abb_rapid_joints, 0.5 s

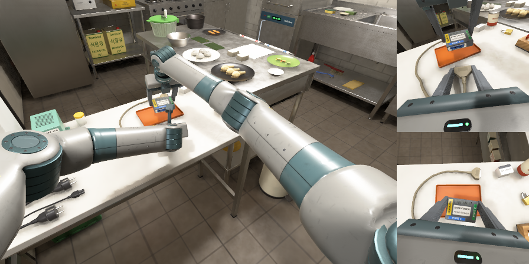R joints 74 19 -54 49 46 -75 27, 921 -267 84, 47 -3 -88, -9 -100 -1, 91. L joints 84 -13 -116 64 28 -54 99, 796 -239 33, 82 -22 -53, -26 -96 0, 54. Torso joints 701. Camera 134 -41 585, 68 -35 -65, -46 -89 0
T_ROB_R: MoveAbsJ [73.8,19.1,-54.2,48.8,45.8,-75.3,27.2], vmax, fine, tool0;
T_ROB_R: g_MoveTo 90.7;
T_ROB_L: MoveAbsJ [83.8,-13.1,-115.5,63.5,28.0,-54.2,98.9], vmax, fine, tool0;
T_ROB_L: g_MoveTo 54.0;
Set_torso [701.1];

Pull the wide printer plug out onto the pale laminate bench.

T_ROB_R: MoveAbsJ [73.5,16.6,-54.3,43.6,44.4,-66.1,22.2], vmax, fine, tool0;
T_ROB_R: g_MoveTo 80.5;
T_ROB_L: MoveAbsJ [82.3,-13.8,-117.0,61.4,26.8,-52.7,100.0], vmax, fine, tool0;
T_ROB_L: g_MoveTo 44.1;
Set_torso [702.3];
